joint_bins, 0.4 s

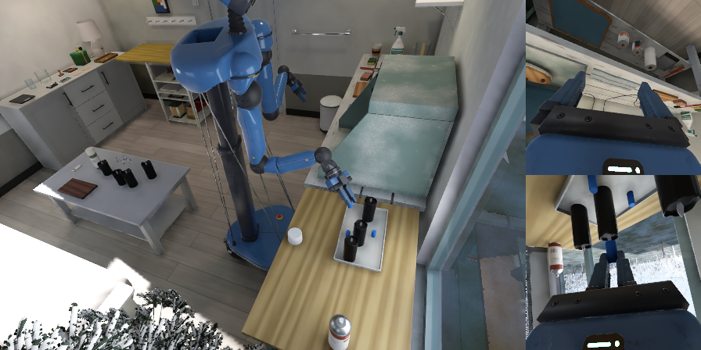R joints 14 -6 121 -30 -72 36, 483 -424 1061, 49 -61 -62, 78 63 0, 17. L joints 76 1 120 35 -108 -61, 288 541 1050, 57 0 -82, 0 100 0, 94. Torso joints 801. Base. Camera 318 -1286 1993, -16 73 -66, 99 11 -12

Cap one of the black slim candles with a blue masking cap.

135 132 123 132 132 123 25 128 128 128 128 128 128 255 128 128 128 128
